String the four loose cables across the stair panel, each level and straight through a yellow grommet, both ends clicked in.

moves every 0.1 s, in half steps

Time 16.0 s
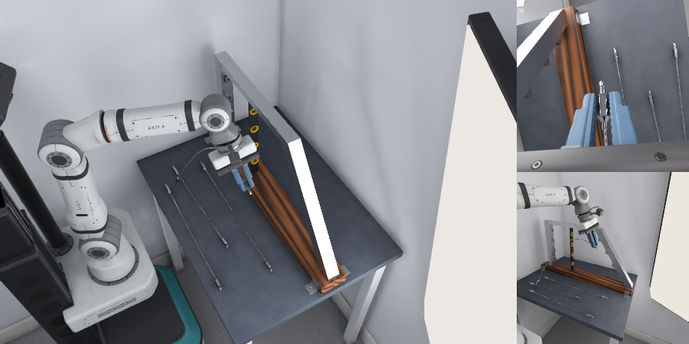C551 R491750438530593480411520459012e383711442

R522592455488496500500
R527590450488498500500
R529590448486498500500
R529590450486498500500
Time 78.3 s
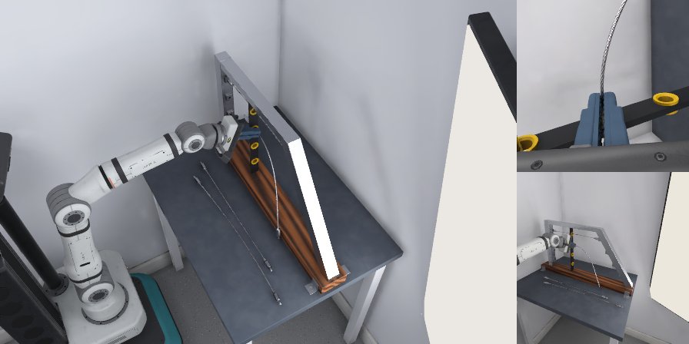C551 R497768508582537544467593484003e371765437

R500500500500500500520
hold
hold
R500498500
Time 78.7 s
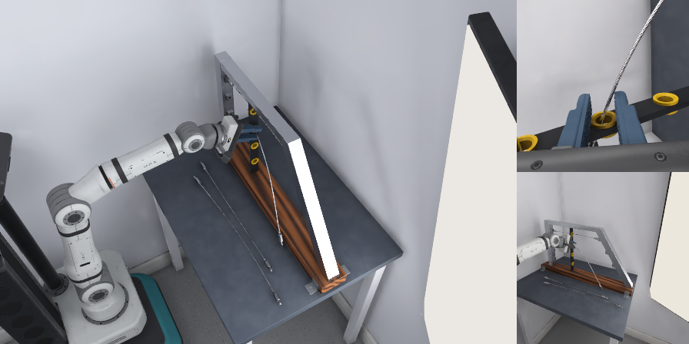C551 R497768508582537544467593484023e371765437

hold
hold
R495498497
R478496487
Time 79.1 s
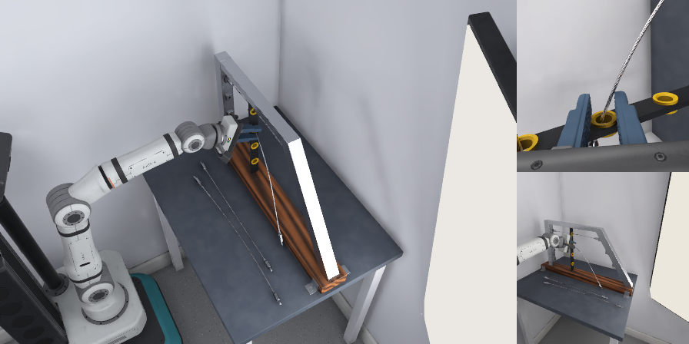C551 R497768508582537544467593484023e370765437

R463498472502502502518
R462508449505504507500
R477526427507508514500
R499546410510510521500
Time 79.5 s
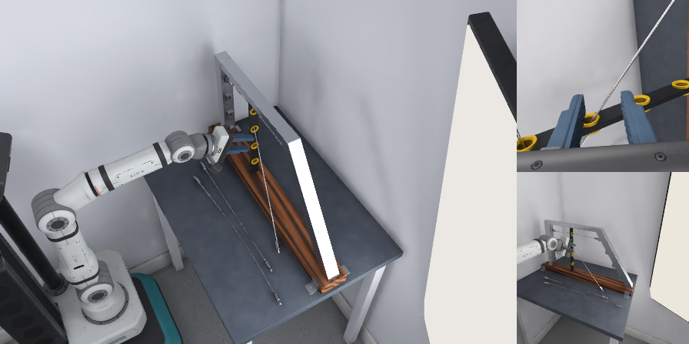C551 R491771496581540543460591489039e362765432

R515560401511514525500
R525564397512514527500
R525564397512514527500
R525566397512514527500
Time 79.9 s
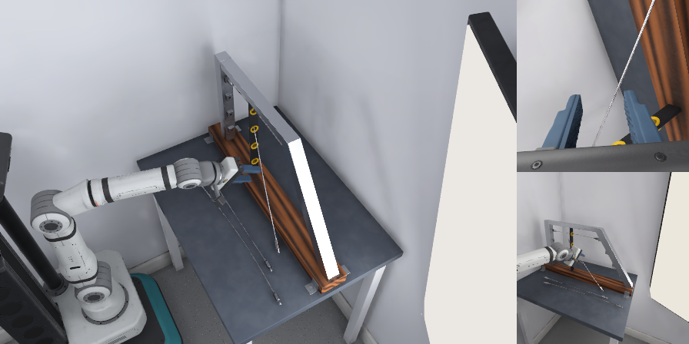C551 R495784476576551540444583501041e361765431

R523566396512516527500
R523564396512516527500
R524562399512516527500
R523560403511514525500
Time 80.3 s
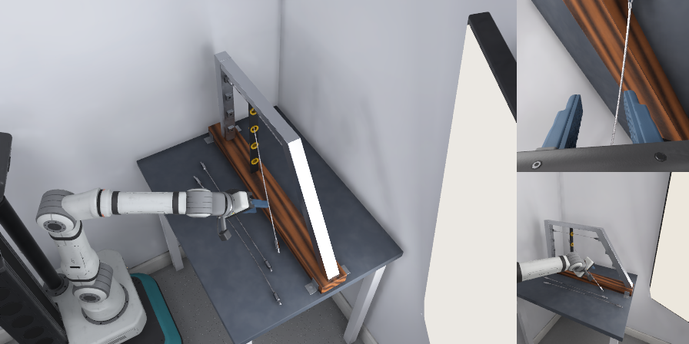C551 R500797455569562537430570515041e365765432

R519554414509512523500
R514542434509510516500
R509526457506506511500
R502512480
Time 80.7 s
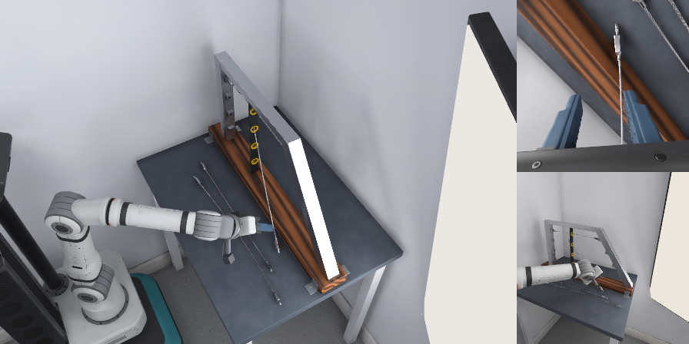C551 R502804443565567537424561523041e372765431

R501504494500502502500
hold
hold
R504510499501492506485
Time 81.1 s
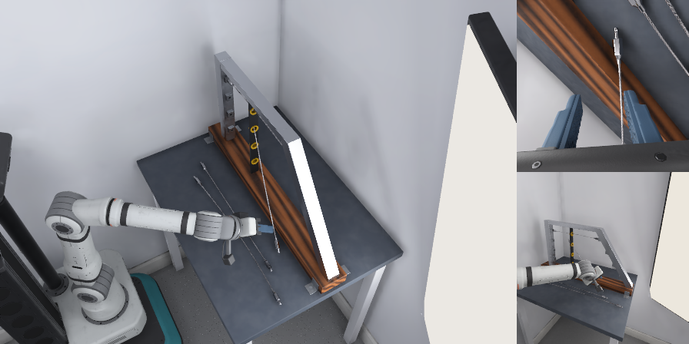C551 R502805443564567537424561523041e372765431

R511520498503486515500
R519532496504480521500
R519534496505476524500
R519536496505474526500
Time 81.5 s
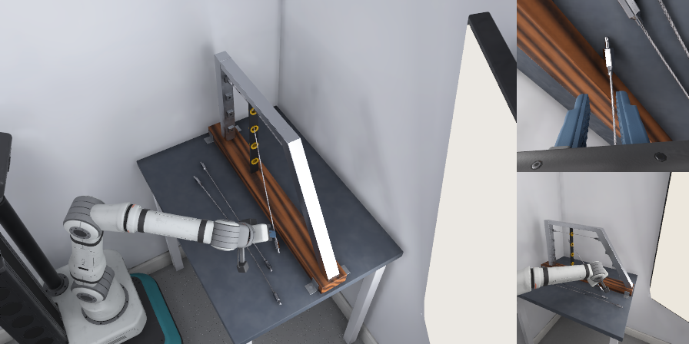C551 R506811442548574547413548512026e384767428

R519534496504476528500
R519534496505476526500
R519538496505476526500
R516536501506480522500
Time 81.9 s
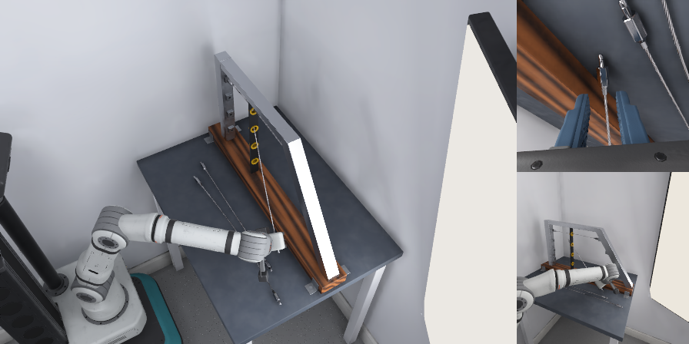C551 R510819441525579556405531498026e402773425

R513534507505484515500
R507532514502490509500
R506530518
R506524518500498502500
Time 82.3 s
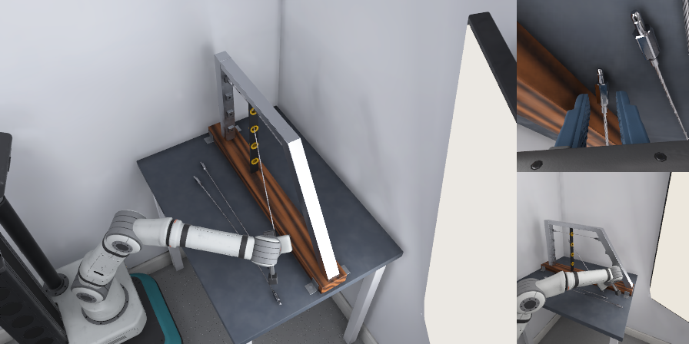C551 R512825444517580558404526493026e410778424

R505522515
hold
R499504504
hold
R500500500500500500475
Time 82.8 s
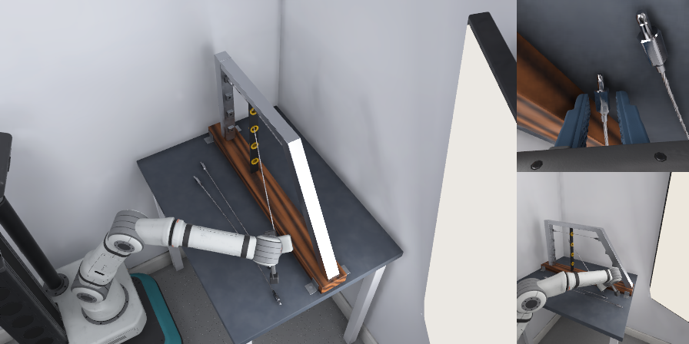C551 R512827446516580558403525492026e411778425

hold
hold
hold
hold
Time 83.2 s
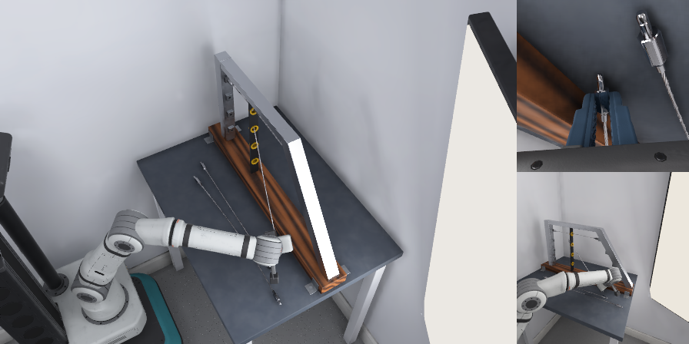C551 R512827446516580558403525492012e411778425

hold
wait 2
R502486500500508490500
R504470501503514478500
R503452503504518470500
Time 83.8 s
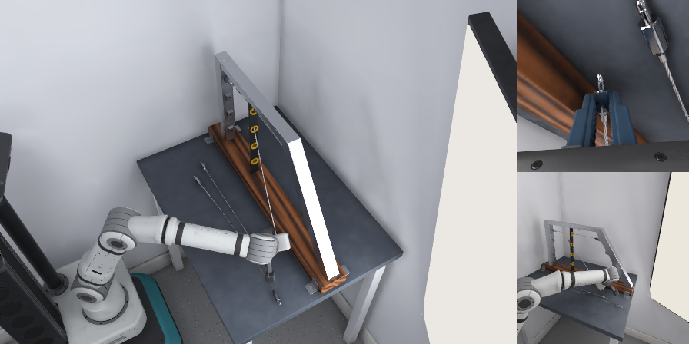C551 R513824446527577558406534498012e407776425

R507450504505518466500
R511446506506518464500
R514442509506516462500
R522440513508514463500
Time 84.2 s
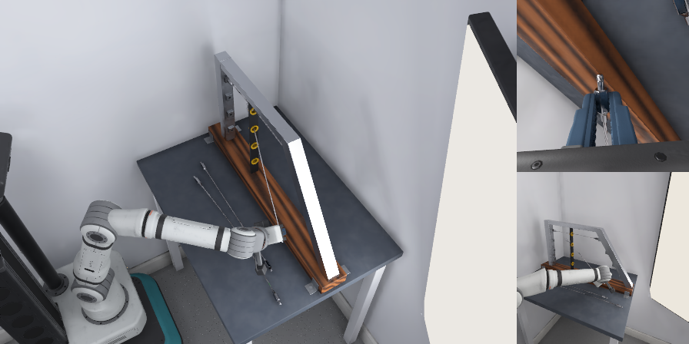C551 R515812447552565556418556511012e394770427

R525440516509512461500
R529440519509512461500
R528436522509510461500
R525430526507506460500
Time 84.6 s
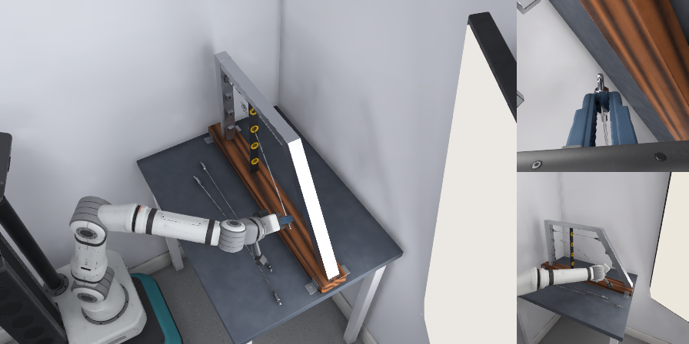C551 R521800451571545555437575520012e388768429

R521422533503504460500
R515412544494500462500
R507406553485498464500
R499410551478496469500
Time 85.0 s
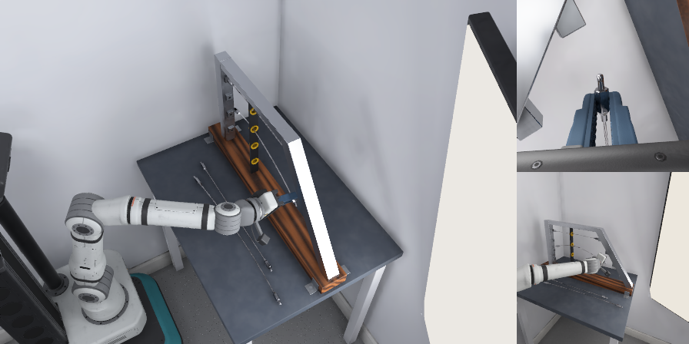C551 R523782460580528553459590515012e384767431

R495422544474494470500
R496436530474496468500
R498448518479498467500
R497462512482500469500
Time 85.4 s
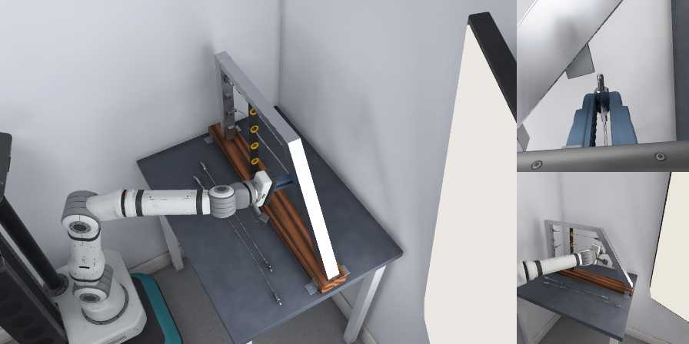C551 R523770465585519550479598498012e381767432

R496472507487500477500
R497486503493500486500
R500494502497500495500
hold
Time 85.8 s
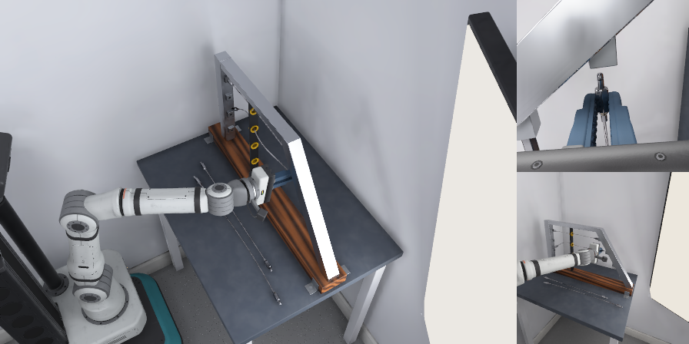C551 R523767466586514548488599493011e380766433

hold
R500504500500508498500
R501506496498516498500
R501504494498514498500
